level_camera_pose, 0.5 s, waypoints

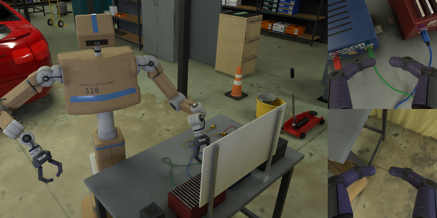R -527 953 1055, 53 79 -31, -50 0 -86, 22, tips 0 -19 130, 0 19 131. L 225 975 1201, 26 83 -50, -91 3 -41, 22, tips 0 20 130, 0 -19 131. Base. Camera 1054, 0 48 88, 100 1 0
R368738514553579469450500414022t500500500i500500500 L556744550526583450409503459022t500500500i500500500 B500500500

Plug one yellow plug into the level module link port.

Ri500500499 L543742545501579439403517519022
